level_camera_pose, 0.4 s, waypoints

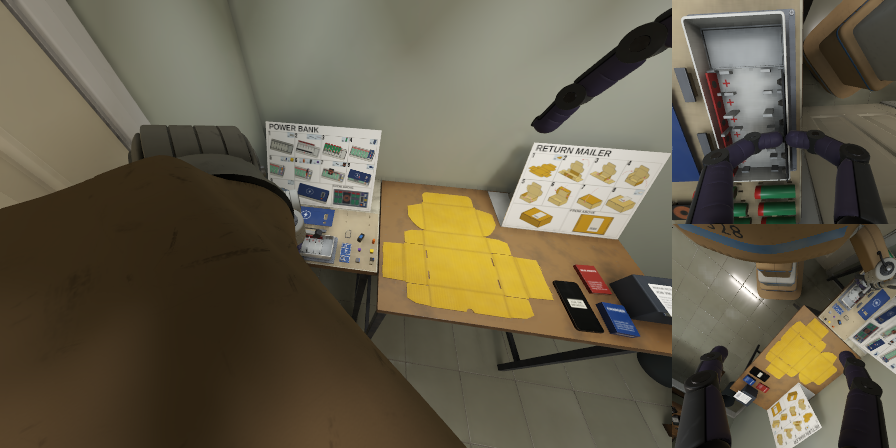R 202 84 106, 0 100 0, -50 0 87, 126, tips 0 -74 146, 0 74 147. L -126 657 386, 0 100 0, -15 0 -99, 2, tips 0 10 130, 0 -9 130. Base. Head 60 52. Camera 684, 0 79 61, 100 0 0
R551521276500600500450500587126t500500500i500500500 L468664347500600500485500401002t500500500i500500500 B500500500 E500500

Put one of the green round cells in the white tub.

L469662347500600500485500401013t500505500i500495500
